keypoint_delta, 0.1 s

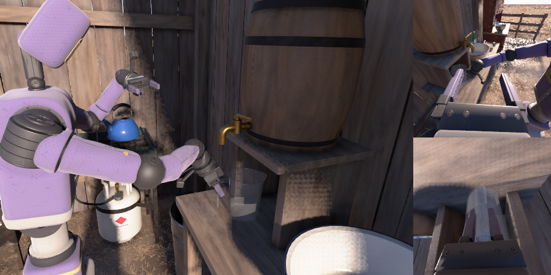R 54 467 791, 49 87 11, -22 0 98, 22. L -201 158 935, 65 10 -75, -76 12 -64, 68. Camera 566, 1 33 94, 100 -2 0

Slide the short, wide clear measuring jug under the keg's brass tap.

R493492495497500521507500478 L500500500500500500500500500
